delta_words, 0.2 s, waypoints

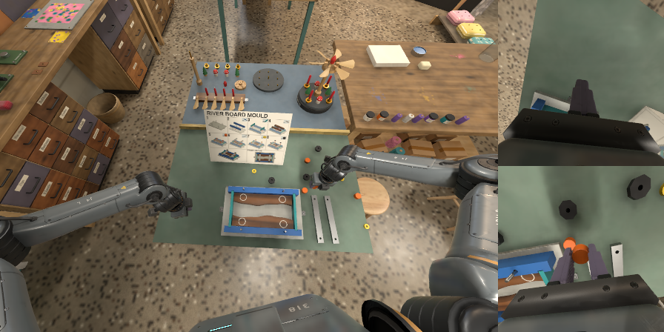R 329 798 233, 0 100 0, 100 0 -4, 29. L -272 754 115, 0 100 0, -21 0 98, 0. Base. Head -12 67. Camera 1706, 0 92 39, 100 0 0

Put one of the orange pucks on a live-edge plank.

R left 48 up 11 near 17 tipaway 0 close 28 L right 0 open 1 B500500500
